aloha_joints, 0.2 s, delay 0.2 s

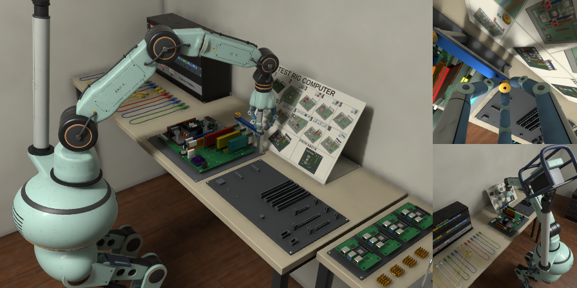R joints 22 33 67 4 70 60, 547 -214 107, 0 0 -100, 13 -99 0, 22, tips 0 -20 146, 17 9 147, -16 10 146. Torso joints 156. Base. Camera -409 -1246 891, 50 69 -52, 81 -59 0
[0.377, 0.573, 1.167, 0.077, 1.219, 1.045, 0.16, 0.000, -0.020, 0.146, 0.017, 0.009, 0.147, -0.016, 0.010, 0.146, 0.156, 0.000, 0.000, 0.000]

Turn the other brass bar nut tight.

[0.384, 0.504, 1.171, 0.076, 1.283, 1.043, 0.42, 0.000, -0.038, 0.146, 0.034, 0.020, 0.146, -0.033, 0.019, 0.146, 0.156, 0.000, 0.000, 0.000]
